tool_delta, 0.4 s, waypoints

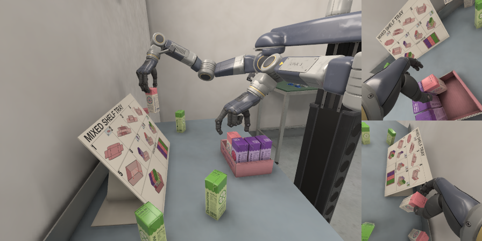R -156 151 813, -1 100 0, -53 0 -85, 34, tips 16 19 124, 23 68 125, 7 68 125, -10 43 56, -22 42 51. L 169 268 557, -5 100 0, 99 5 9, 82, tips 14 2 124, 24 -95 125, 6 -95 125, -10 -40 66, -21 -39 60. Base. Camera 1293, -3 37 93, 100 7 0

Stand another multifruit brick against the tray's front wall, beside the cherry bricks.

R499500500500500500486t500512498i499493498m500495498r500500500l500500500 L438437496499499481501t500500500i500500500m500500500r500500500l500500500 B500500500
